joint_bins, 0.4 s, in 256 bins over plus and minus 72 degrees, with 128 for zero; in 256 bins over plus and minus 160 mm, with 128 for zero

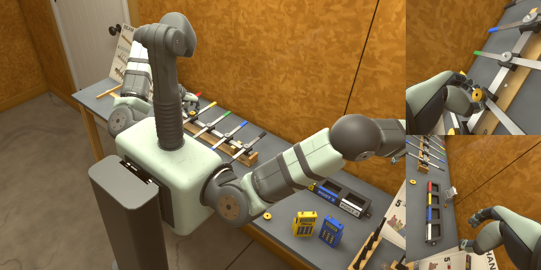R joints 156 32 -21 81 -28 -49 -52, 526 -400 314, 1 -1 -100, 76 65 0, 35, tips 12 15 104, 20 63 105, 6 63 105, -9 34 55. L joints 132 26 -26 105 -29 5 -42, 497 382 89, 0 0 -100, -98 21 0, 21, tips 12 -23 104, 21 -59 106, 4 -55 104, -8 -36 47. Torso joints 782. Base. Camera -374 -527 1031, 55 53 -65, 69 -73 -2

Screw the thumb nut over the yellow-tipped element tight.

128 128 128 128 128 128 128 111 128 128 128 128 128 128 128 128 128 128 128 128 129 126 130 131 133 134 136 118 128 133 128 128 125 127 129 120 128 128 129 133 128 128 128 128
